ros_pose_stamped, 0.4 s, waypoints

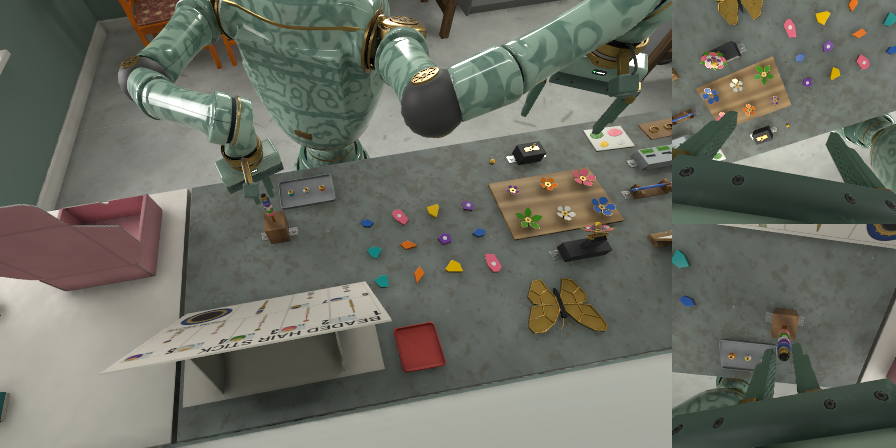R 469 90 183, -1 0 -100, 81 -59 -1, 21. L 175 580 308, 0 0 -100, 0 -100 0, 110. Base. Camera 749 422 756, -42 -24 -87, -42 91 -5
right_pose: {position: {x: 0.4687, y: 0.0896, z: 0.1825}, orientation: {x: -0.891, y: -0.453, z: 0.003, w: 0.003}}
right_gripper: {position: 0.0213}
left_pose: {position: {x: 0.1747, y: 0.5796, z: 0.3082}, orientation: {x: 1.000, y: 0.000, z: -0.001, w: 0.000}}
left_gripper: {position: 0.1100}
base: {forward: 0.0000, left: 0.0000, turn_left: 0.000}

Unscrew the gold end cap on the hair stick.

right_pose: {position: {x: 0.4693, y: 0.0898, z: 0.1830}, orientation: {x: -0.914, y: -0.406, z: 0.003, w: 0.003}}
left_pose: {position: {x: 0.1747, y: 0.5796, z: 0.3083}, orientation: {x: 1.000, y: 0.000, z: 0.000, w: 0.000}}
base: {forward: 0.0000, left: 0.0001, turn_left: 0.000}
